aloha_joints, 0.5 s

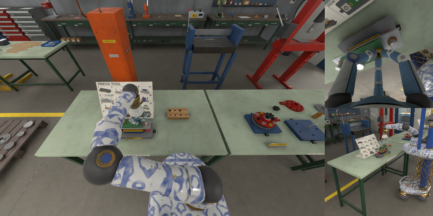R joints -91 65 -86 100 66 82 139, 415 304 1007, 0 0 -100, -83 -56 0, 13, tips 0 -15 147, 12 7 146, -13 6 146. Torso joints 584. Base. Head 0 50. Camera 17 151 1604, 65 0 -76, 0 -100 0
[-1.590, 1.133, -1.508, 1.742, 1.147, 1.438, 2.435, 0.09, 0.000, -0.015, 0.147, 0.012, 0.007, 0.146, -0.013, 0.006, 0.146, 0.584, 0.000, 0.000, 0.000, 0.001, 0.869]

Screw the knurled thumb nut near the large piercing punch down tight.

[-1.589, 1.071, -1.463, 1.738, 1.088, 1.395, 2.040, 0.14, 0.000, -0.015, 0.147, 0.014, 0.008, 0.147, -0.018, 0.013, 0.149, 0.583, 0.000, 0.000, 0.000, -0.001, 0.869]
